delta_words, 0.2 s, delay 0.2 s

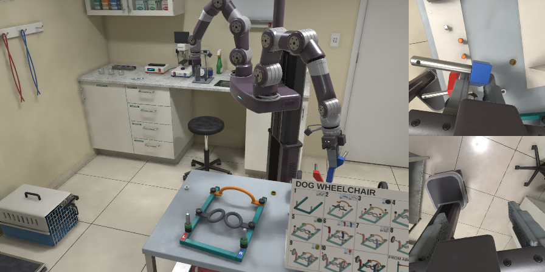R -64 563 1969, 0 100 0, -22 0 97, 94. L 493 673 1109, 18 97 -14, -60 0 -80, 25. Base. Camera 898, -1 44 90, 100 2 0

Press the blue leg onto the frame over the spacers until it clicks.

R right 0 tipaway 0 L left 107 up 11 near 22 cw 18 tipleft 1 close 25 B500500500
